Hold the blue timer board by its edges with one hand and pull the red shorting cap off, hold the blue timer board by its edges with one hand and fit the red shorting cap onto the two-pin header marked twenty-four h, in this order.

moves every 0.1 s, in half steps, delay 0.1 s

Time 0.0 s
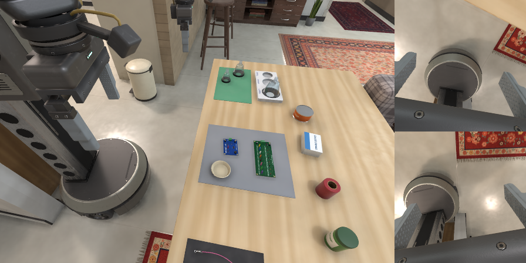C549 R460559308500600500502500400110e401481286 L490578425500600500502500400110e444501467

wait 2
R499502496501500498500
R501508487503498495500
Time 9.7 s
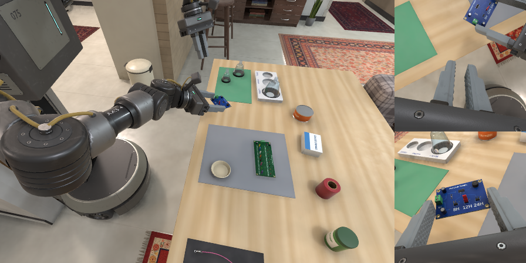C549 R519606384580542543548500412069e445561293 L508585407527591468424500435014e448508476

R475460579500462500500e515470519 L527540454
R481472559501472502500 L526540456
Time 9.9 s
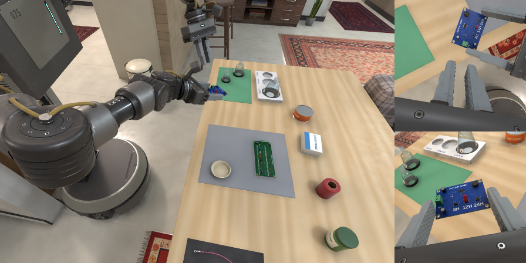C549 R516602392573542553559499419069e447558295 L511589403527591468424500435014e449512470

R487480539501482502500 L523534463
R493490520 L516524473
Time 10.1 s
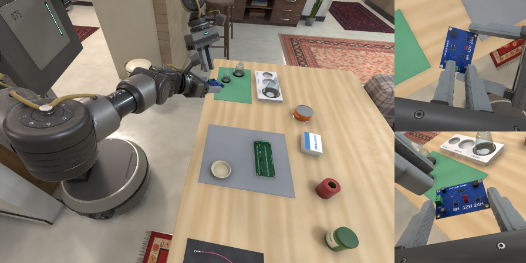C549 R515600397569543558564500423069e448556296 L513592399527591468424500435014e450515466

R498496507502496499500 L510516483
L506506492
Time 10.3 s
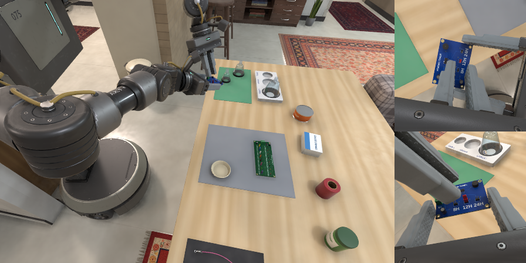C549 R514600398568543559566500425069e448556296 L514594397527591468424500435014e451517463

R499500498
hold
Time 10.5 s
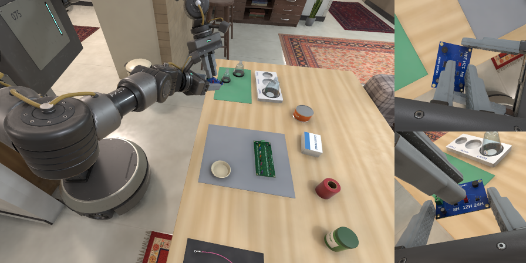C549 R514600397568542560566500425069e447556296 L515594397527591468424500435014e451517463

hold
L499504498
L501510496498498499500
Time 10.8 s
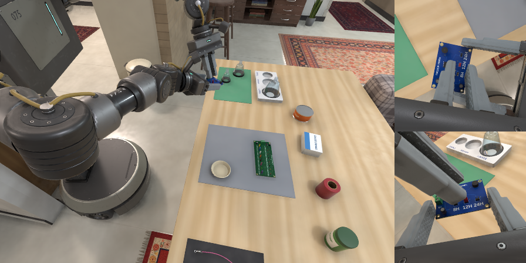C549 R514600398568542560566500425069e447556296 L515594397527591468424500435014e451518463

L503516495
L505518497
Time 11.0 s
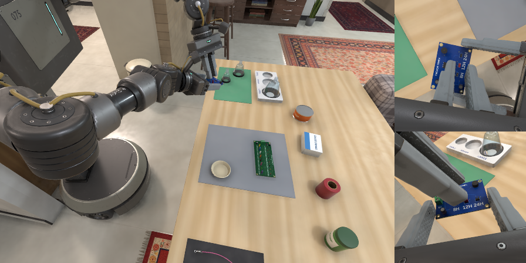C549 R514600397568542560566500425069e447556296 L515596396528590467425500434014e452519463

L503514497
L501510498
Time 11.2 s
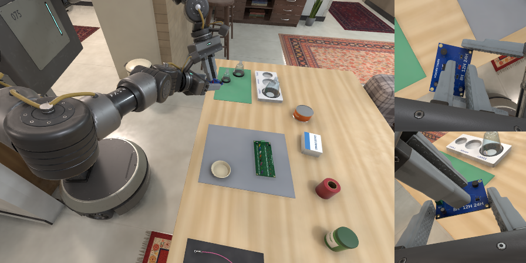C549 R514600397568542560566500425069e447556296 L515598396528590467425500434014e452520462

L500504500
hold
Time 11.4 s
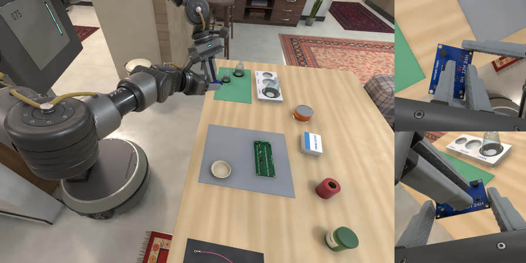C549 R514600397568542560566500425069e447556296 L515598396528590467425500434014e452520462

hold
hold
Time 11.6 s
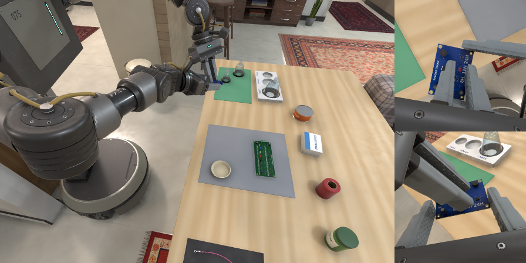C549 R514600397568542560566500425069e447556296 L515598396528590467425500434014e452521462

L498500501500500500486
hold
hold
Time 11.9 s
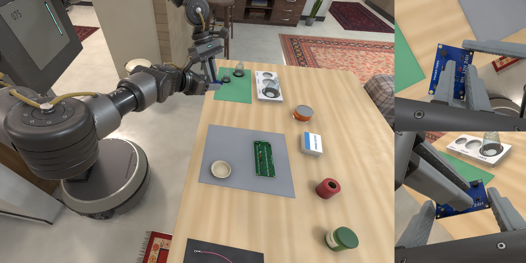C549 R514600397568542560566500425069e447556296 L515598396528590467425500434001e452520462

L500500500
hold
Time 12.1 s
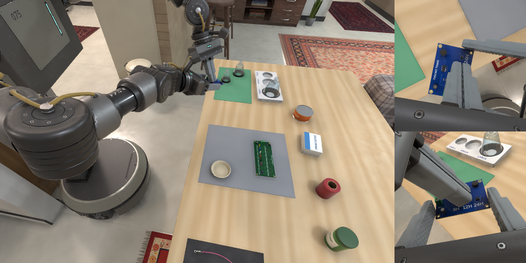C549 R514600397568542560566500425069e447556296 L515598396528590467425500434000e452520462

hold
L500498500
L500494500
L500490500
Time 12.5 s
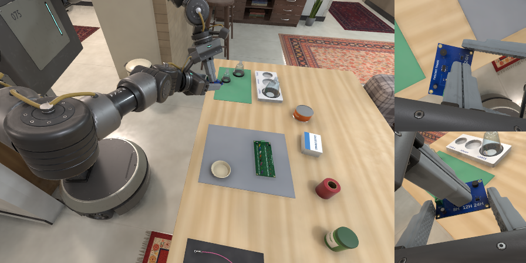C549 R514600397568542560566500425069e447556296 L515598396528590468425500434000e452520462

L500486500
L499486498
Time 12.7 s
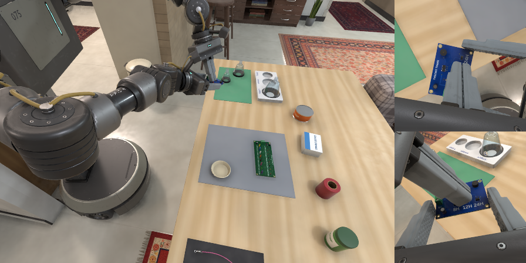C549 R514600397568542560566500425069e447556296 L515597396528590468425500434000e452520462

L501488498
L506494492
